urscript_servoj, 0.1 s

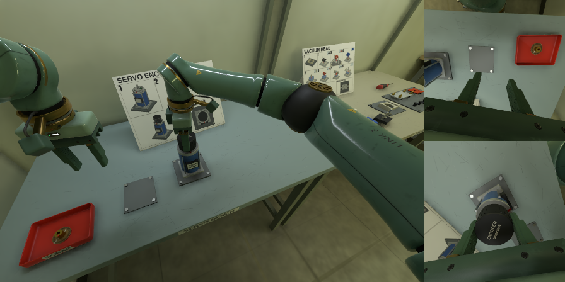R joints 96 6 -85 68 -132 116 119, 546 -10 1000, 0 0 -100, -99 11 0, 57. L joints 106 49 -86 112 140 -120 105, 445 215 1063, 1 0 -100, -1 100 0, 48. Torso joints 317. Base. Camera 155 -16 1358, 71 -14 -69, -19 -98 0
servoj([1.6807, 0.1095, -1.4796, 1.1790, -2.2992, 2.0194, 2.0739]) # right
rq_move(124) # right
servoj([1.8548, 0.8600, -1.5052, 1.9615, 2.4353, -2.0919, 1.8319]) # left
rq_move(145) # left
set_torso([0.317])
set_base([0.000, 0.000, 0.0000])

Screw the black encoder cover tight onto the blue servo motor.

servoj([1.6779, 0.0944, -1.4721, 1.1502, -2.3115, 2.0410, 2.1794]) # right
rq_move(151) # right
servoj([1.8532, 0.8609, -1.5047, 1.9598, 2.4342, -2.0917, 1.8290]) # left
set_base([0.000, 0.000, -0.0003])
